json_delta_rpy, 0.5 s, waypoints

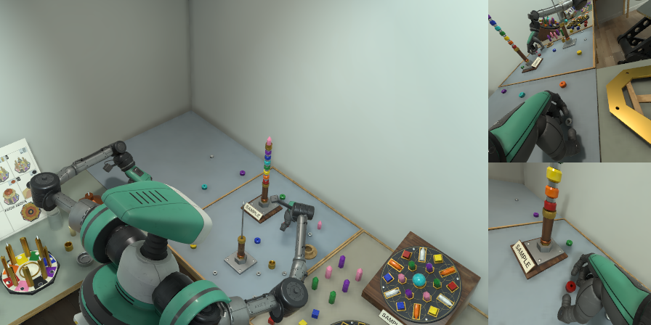R 694 26 784, -16 27 -95, 86 50 0, 24, tips 17 20 106, 17 74 108, 6 44 74, -10 40 66, -21 40 59. L 360 472 775, -17 -10 -98, -50 87 0, 15, tips 17 -25 107, 18 -68 108, 7 -43 74, -10 -40 66, -22 -39 60. Base. Camera -414 -885 2257, 54 55 -64, 74 -68 4

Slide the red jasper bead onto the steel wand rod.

{"right": {"position": {"x": 0.8, "y": -1.1, "z": -4.8}, "rotation": {"roll": 0.0, "pitch": -0.1, "yaw": -0.1}, "grip": 0.26, "thumb": {"thumb_x": 0.1, "thumb_y": -0.6, "thumb_z": 0.1}, "middle": {"middle_x": 0.0, "middle_y": 0.0, "middle_z": 0.1}, "little": {"little_x": 0.2, "little_y": 0.0, "little_z": 0.1}}, "left": {"position": {"x": 0.2, "y": 0.1, "z": 0.1}, "thumb": {"thumb_x": 0.0, "thumb_y": 0.1, "thumb_z": 0.0}, "middle": {"middle_x": -0.7, "middle_y": 0.0, "middle_z": -0.2}, "ring": {"ring_x": -0.1, "ring_y": -0.2, "ring_z": -0.3}, "little": {"little_x": 0.9, "little_y": 0.3, "little_z": -0.3}}, "base": {"forward": -0.2, "left": 0.0, "turn_left": 0.0}}
